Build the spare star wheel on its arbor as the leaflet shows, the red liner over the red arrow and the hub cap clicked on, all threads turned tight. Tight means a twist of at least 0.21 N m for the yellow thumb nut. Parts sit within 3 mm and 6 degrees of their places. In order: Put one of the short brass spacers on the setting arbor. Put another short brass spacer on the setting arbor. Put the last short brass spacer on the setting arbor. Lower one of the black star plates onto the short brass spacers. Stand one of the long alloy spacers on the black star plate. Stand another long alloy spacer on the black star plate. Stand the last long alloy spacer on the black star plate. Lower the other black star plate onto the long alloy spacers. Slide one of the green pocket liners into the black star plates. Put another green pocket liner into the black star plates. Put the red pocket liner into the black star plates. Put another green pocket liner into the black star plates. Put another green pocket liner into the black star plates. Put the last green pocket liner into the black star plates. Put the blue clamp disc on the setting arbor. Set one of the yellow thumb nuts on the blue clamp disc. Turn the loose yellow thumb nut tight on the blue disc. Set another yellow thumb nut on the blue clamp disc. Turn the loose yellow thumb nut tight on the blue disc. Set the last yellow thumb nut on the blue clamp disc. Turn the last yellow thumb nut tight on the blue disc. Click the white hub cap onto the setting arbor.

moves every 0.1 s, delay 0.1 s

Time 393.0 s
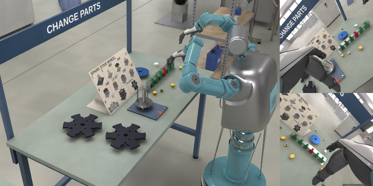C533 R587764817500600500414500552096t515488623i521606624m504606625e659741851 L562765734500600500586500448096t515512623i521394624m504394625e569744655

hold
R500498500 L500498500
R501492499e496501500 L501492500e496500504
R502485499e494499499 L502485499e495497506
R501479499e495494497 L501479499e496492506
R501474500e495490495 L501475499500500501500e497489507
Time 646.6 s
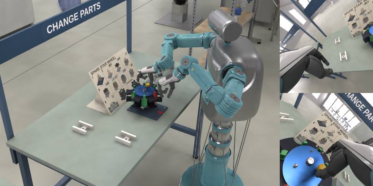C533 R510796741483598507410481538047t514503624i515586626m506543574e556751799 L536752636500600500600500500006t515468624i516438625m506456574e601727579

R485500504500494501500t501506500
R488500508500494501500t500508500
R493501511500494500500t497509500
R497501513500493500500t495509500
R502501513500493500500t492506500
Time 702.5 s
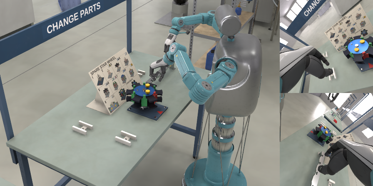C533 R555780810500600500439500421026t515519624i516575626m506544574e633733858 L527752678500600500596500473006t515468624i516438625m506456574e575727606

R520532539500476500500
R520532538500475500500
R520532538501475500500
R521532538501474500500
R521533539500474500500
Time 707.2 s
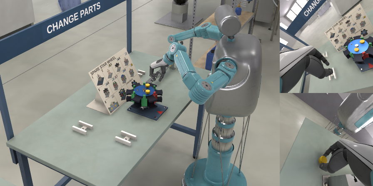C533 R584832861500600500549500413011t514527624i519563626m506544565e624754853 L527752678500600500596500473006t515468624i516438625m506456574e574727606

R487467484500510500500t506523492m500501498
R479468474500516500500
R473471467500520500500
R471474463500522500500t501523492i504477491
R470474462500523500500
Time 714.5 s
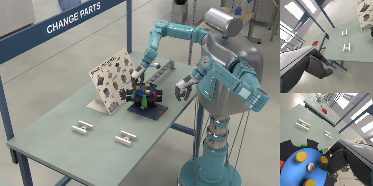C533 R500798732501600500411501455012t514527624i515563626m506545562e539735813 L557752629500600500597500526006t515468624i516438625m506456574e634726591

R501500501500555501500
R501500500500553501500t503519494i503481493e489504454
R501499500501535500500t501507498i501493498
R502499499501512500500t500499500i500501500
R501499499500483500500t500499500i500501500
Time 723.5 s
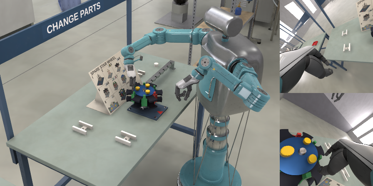C533 R493795728502600492522491403026t515518624i515574625m506544574e536744802 L557752629500600500597500526006t515468624i516438625m506456574e634726591

R519500509506443505500t500502500i500499500e494489454
R512499507504443504500t500507499i500492499m500500499e498489444
R504500503503445502500t500501500i500499500m499500500e504493431
R500503500502462501500t500503500i500497500m499500500
R500507500502484501500t500499500i500503500m500500501
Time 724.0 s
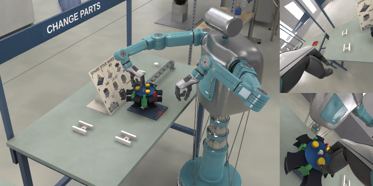C533 R501796732501600499595499468019t515522624i515569625m506544574e534741774 L557752629500600500597500526006t515468624i516438625m506456574e634726591

R499509502501496501500i500502500
R499507502t500501500i500499500
R500504500t500504500i500496500
hold
Rt500504500i500496500
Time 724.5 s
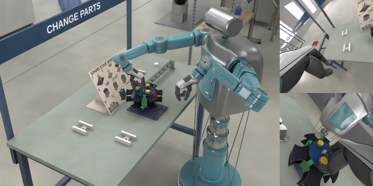C533 R501799732500600500598500482019t515523624i516569625m506543575e535743767 L557752629500600500597500525006t515468624i516438625m506456574e634726591

R499500500t500504500i500496500
Rt500499500i500496500
Rt500502499i500497499
Rt501513497i501487496m500500497
Rt502525492i503477491
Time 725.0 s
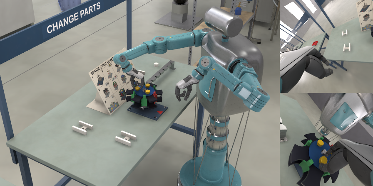C533 R501799732500600500598500482014t515526624i516566625m506543575e535743767 L557752629500600500597500526006t515468624i516438625m506456574e634727591

Rt503528490i504473489m500500497
Ri505472489m500500497
Rm500500497
Rm500500497
Rm500500497
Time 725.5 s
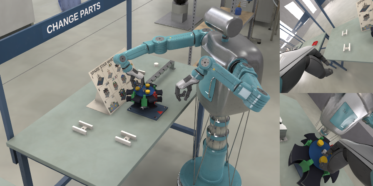C533 R501799731500600500598500482011t515529624i516564625m506544570e535743767 L557752629500600500597500526006t515468624i516438625m506456574e634727591

hold
Rm500500497
hold
R500500501m500500497
hold
hold
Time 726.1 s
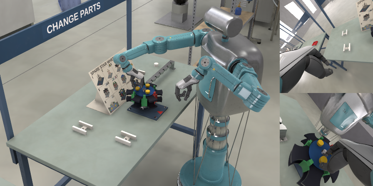C533 R501799732500600500598500482011t515529624i517564625m506544564e535743767 L557752629500600500597500526006t515468624i516438625m506456574e634727591

R500500501500513500500t503527490m500501499
R500500501500525500500
R500500501500530500500
R500500501500531500500e498499542
R500500501500531500500
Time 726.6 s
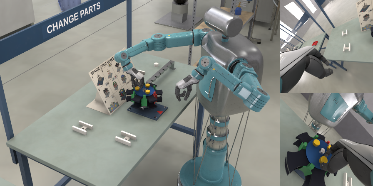C533 R501799732500600500587500451011t514529624i517564625m506545563e533743779 L557752629500600500597500525006t515468624i516438625m506456574e634727591

R500500501500531500500
R500500501499531500500
R500500501499531500500
R500500501500531500500e507496534
R500500501500531500500t506527490
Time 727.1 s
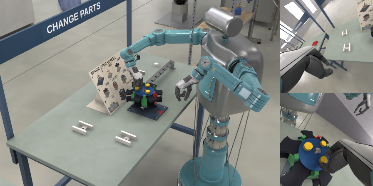C533 R501799732500600500547500412011t514529624i517565625m506545563e535743799 L557752629500600500597500525006t515468624i516438625m506456574e635726591

R500500501500531500500
R500500501499531500500
R500500501499531500500e507488520
R500500501500531500500
R500500501500531500500
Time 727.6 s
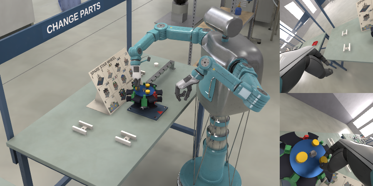C533 R501799732500600500494500400011t514529624i517565625m506545563e539739812 L557752629500600500597500525006t515468624i516438625m506456574e634726591

R500500501500531500500
R500500501500531500500
R500500501500531500500t508527490
R500500501500531500500
R500500501500531500500
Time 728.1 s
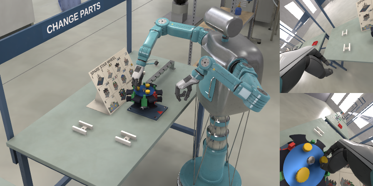C533 R501799732500600500442500418011t513529624i518565625m506545563e541733817 L557752629500600500597500526006t515468624i516438625m506456574e634726591

R499500501500531500500
R500500501500532500500t510527490i502473489e495500489
R500500501500532501500
R500500501501531501500t513527490i502473488
R500500501501531500500
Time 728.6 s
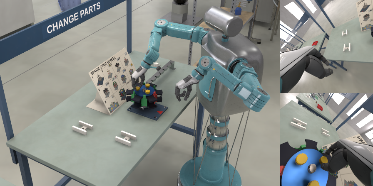C533 R501799732500600499408500461010t510530623i519564625m506545563e539733812 L557752629500600500597500526006t515468624i516438625m506456574e634726591

R500499501500530500500
R501499501500524500500t514528490i505475490e494499482
R501499501501516500500
R501499500501512500500i502474488
R500500497500510500500t512527489i497471486
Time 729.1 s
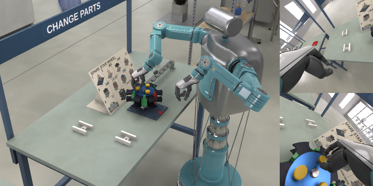C533 R501799733500600500400500502010t514530624i525564625m506545563e536734804 L557752630500600500597500525006t515468624i516438625m506456574e634726591

R500500496500510500500
R500499498500512500500t515527489i499473488
R501499500500519500500i502474489
R501499500500525500500i504476490
R501499499500522500500e496501479
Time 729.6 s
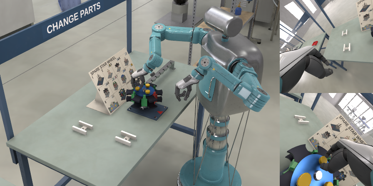C533 R500799732500600500404500527011t512528624i515564625m506545563e535735798 L557752629500600500597500526006t515468624i516438625m506456574e634726591

R500500500500499500500
R500500499t517529488i502474489
hold
hold
Rt515529488i503475490
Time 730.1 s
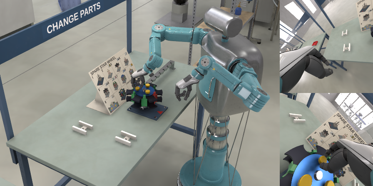C533 R501799732500600500405500530011t514528624i517564625m506545563e534735796 L557752629500600500597500525006t515468624i516438625m506456574e634727591

Rt512526491i503477491
Rt506512497i498488496
R499499495t498500500i495499500
R499498497t498499500i497501500
R500498499t501499500i499502500
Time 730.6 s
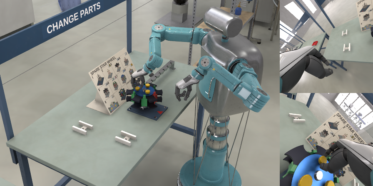C533 R500799732500600500405500531013t512527624i518565626m506545563e534735796 L557752629500600500597500526006t515468624i516438625m506456574e634727591

Rt501498499i499502499
Rt501497499i499503499
Rt501494500i498506500m500499505
Rt501496501i498505501m500498507
R500499500m500498507
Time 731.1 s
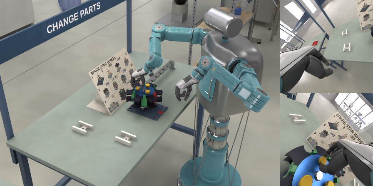C533 R500798732500600500405500531021t514522624i516571625m506544566e534735796 L557752629500600500597500526006t515468624i516438625m506456574e634727591

R500490501t501495500i499505500m500500506
R500477503m500501504
R498473517m500501503
R495477535
R492482547i500501500
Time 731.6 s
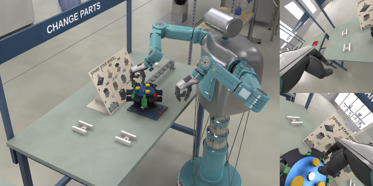C533 R500790737499600500405500531029t515517624i515576625m506543574e535731799 L557752629500600500597500526006t515468624i516438625m506456574e634727591

R492484551
R492484551e522493546
R492484551e524493542
R493485551500502500500e525495538
R495487551500504500500
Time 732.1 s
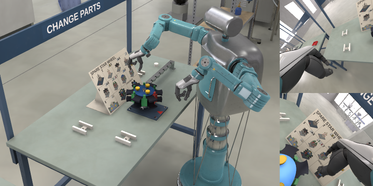C533 R496781764499600500405500531029t515517624i515577625m506544574e545728823 L557752629500600500597500526006t515468624i516438625m506456574e634726591

R499490550500513500500
R504494550501524500500
R510501548501532500500
R514509547500536500500
R517517546500537499500e509505509
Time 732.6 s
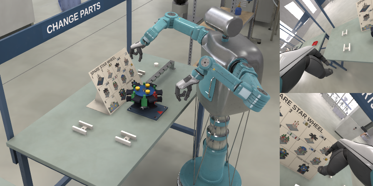C533 R498778790499600499423500564029t515517624i515577625m506544574e556729836 L557752629500600500597500526006t515468624i516438625m506456574e634726591

R519522545501537499500e509504509
R520524544501537500500
R520524543501537500500
R520524543500537499500
R520524544500536500500
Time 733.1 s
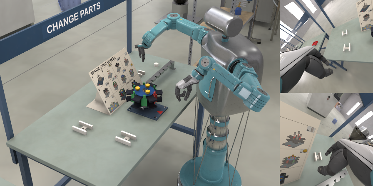C533 R508790814500600500481500598029t515517624i515577625m506544574e562733842 L557752629500600500597500526006t515468624i516438625m506456574e634726591

R520524544501536500500
R520524544501536500500
R519524544500536500500
R520524544500536500500
R520524543500536500500
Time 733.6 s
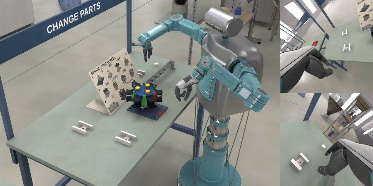C533 R519803837500600500546500589029t515517624i515577625m506544574e569737847 L557752629500600500597500525006t515468624i516438625m506456574e634726591

R520524544500537500500
R519524544500537500500
R520524544500536500500
R520524543500535500500
R520524543500535500500e492507496
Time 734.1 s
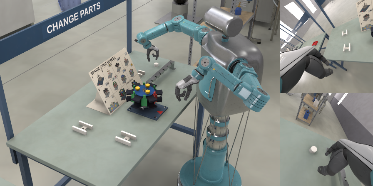C533 R530816860500600500592500540029t515517624i515577625m506544574e573740849 L557752629500600500597500525006t515468624i516438625m506456574e634726591

R516520537501531500500
R511513529501523500500
R507508517501513500500
hold
hold
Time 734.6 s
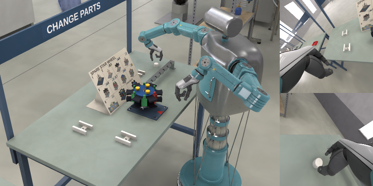C533 R537824875500600500600500499029t515517624i515577625m506544574e568745845 L557752629500600500597500526006t515468624i516438625m506456574e634727591

R500500500
R500500500500500500500
hold
R500501500
R500505500
R500510500
R500516500
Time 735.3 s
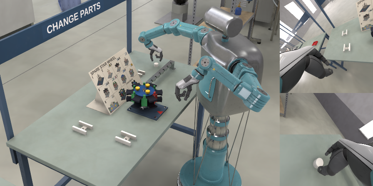C533 R537825875500600500600500499029t515517624i515577625m506544574e568745845 L557752629500600500597500526006t515468624i516438625m506456574e634727591

R500519500
R500516500
R500510500
hold
R500501500
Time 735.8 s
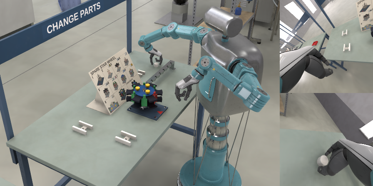C533 R537833875500600500600500499029t515517624i515577625m506544574e564750842 L557752629500600500597500526006t515468624i516438625m506456574e634727591

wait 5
R500500499
hold
hold
Rt500501500i500499500
Rt500505500i500495500
hold
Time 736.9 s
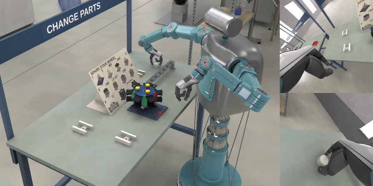C533 R537833875500600500600500499028t515517624i515577625m506544574e564750842 L557752629500600500597500526006t515468624i516438625m506456574e634727591

Rt500504500i500495500
Rt500503500i500495500
Rt500503500i500495500
Rt500503500i500495500
Rt500503500i500495500
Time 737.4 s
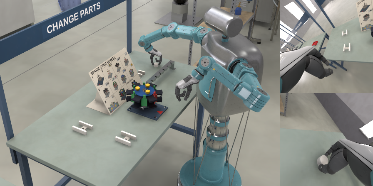C533 R537833875500600500600500499018t515523624i515568626m506544574e564750842 L557752629500600500597500526006t515468624i516438625m506456574e634727591

Rt500501500i500498499
Rt501512497i502487496m500500498
Rt502523493i504477492m500500497
Rt503529490i505473489m500500497
Rm500500497
Ri500472489m500500497
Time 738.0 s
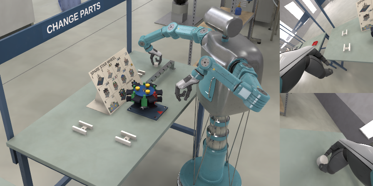C533 R537833875500600500600500499015t515525624i520566625m507544571e564750842 L557752629500600500597500526006t515468624i516438625m506456574e634727591

Rt507526491m500500497
Rt511526491i492473488m500500497
hold
Rt513527491m500500497
Ri502474489m500500497
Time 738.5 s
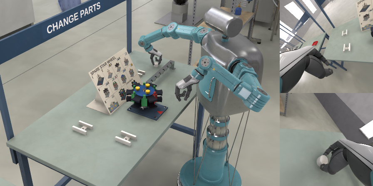C533 R537833875500600500600500499015t513525624i518565625m507544567e564750842 L557752629500600500597500526006t515468624i516438625m506456574e634727591

R500491500
R500479500t501529490i505475490m500501498
R496472491500493500500
R491472477499483500500t498528490i503474489
R486476464500474500500i499472488
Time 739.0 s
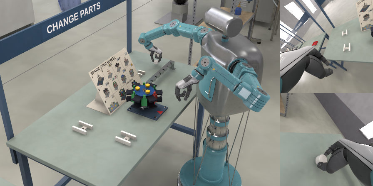C533 R536826874500600500600500503015t521525624i521566625m507545563e568745845 L557752629500600500597500526006t515468624i516438625m506456574e634727591

R482482456500468499500
R480485452500465499500i502473489
R480486452500465499500t504528490i496472487
R481486452499465500500e491493495
R481486452499464500500t508528490i501472488
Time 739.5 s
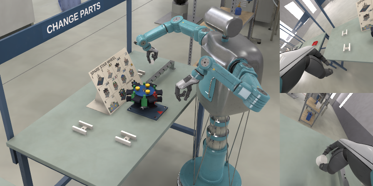C533 R527815851500600501583499556015t515526624i519566625m507545563e570740847 L557752629500600500597500526006t515468624i516438625m506456574e634727591

R481485452499465500500t504529490i505474490
R480486452500465499500t501529490
R480486452500465500500
R480485452499465500500t498528490
R481485452499465500500
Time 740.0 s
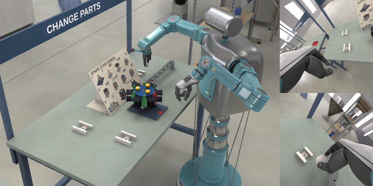C533 R516808826500600501531499595015t521525624i517566625m507545563e563738842 L557752629500600500597500526006t515468624i516438625m506456574e634726591

R481486452500465500500e482493484
R482486452500468500500e481491482
R484486451500471500500
R487487450499475500500
R489487450499478500500
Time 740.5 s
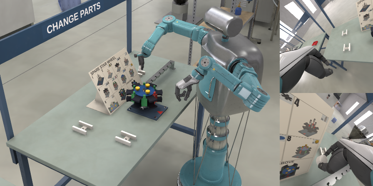C533 R506800800500600501471499596015t518526624i518566625m507545563e553735834 L557752629500600500597500526006t515468624i516438625m506456574e634726591

R490487450500481500500i502472489
R491488449500482500500e480491470
R491488448500482500500
R491487449499482500500
R494488449499483500500
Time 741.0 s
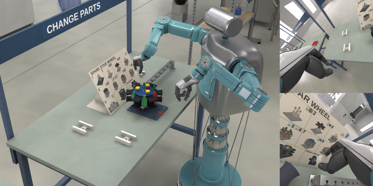C533 R501793773500600501438499579015t518526624i517566625m507545563e543731819 L557752629500600500597500526006t515468624i516438625m506456574e634726591

R498490450500484500500
R505492451500486500500e489493468
R513495453499488500500e491494469
R521497454499490500500e492497468
R527500456500492500500e493499467
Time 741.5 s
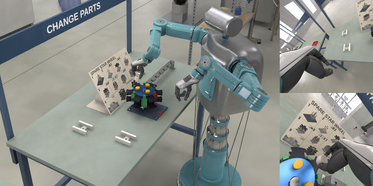C533 R502788747500600501419500559015t518526624i517566625m507545563e536728802 L557752629500600500597500526006t515468624i516438625m506456574e634726591

R523505466500494500500
R514513479
R506516491499499500500
R502514498
R500508500
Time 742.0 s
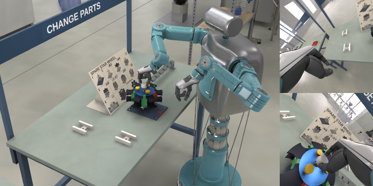C533 R511792731500600501414500551015t518526624i517566625m507545563e534731790 L557752629500600500597500526006t515468624i516438625m506456574e634726591

R500504501
hold
Rt500527491
R500500500
R501501501
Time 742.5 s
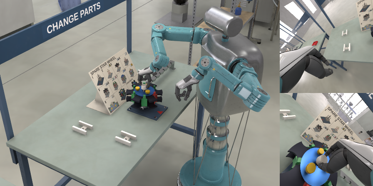C533 R511795731500600500414500551015t518526624i517566625m507545563e533732790 L557752629500600500597500526006t515468624i516438625m506456574e634726591

R501502503
R501503504
R501503503
R500503502
R500504501
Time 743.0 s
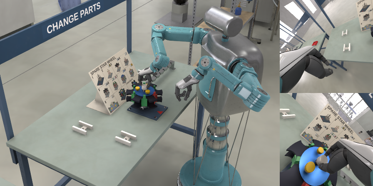C533 R511796733500600500414500551015t516525624i517566625m507545563e534733791 L557752629500600500597500526006t515468624i516438625m506456574e634726591

R500505500
R500505499
R500505500
R500504500
R500502501501500500500
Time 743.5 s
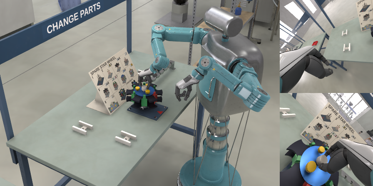C533 R511798733500600500414500551015t516525624i517566625m507545563e533734791 L557752629500600500597500526006t515468624i516438625m506456574e635726591

hold
hold
R500506501
R501510501
R501513502
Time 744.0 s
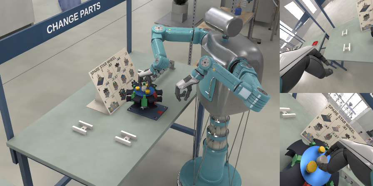C533 R511798732499600501414499551015t516525624i517566625m507545563e533734790 L557752629500600500597500526006t515468624i516438625m506456574e634726591

R501516502
R500518502
R501519502
R501519503
R501519503
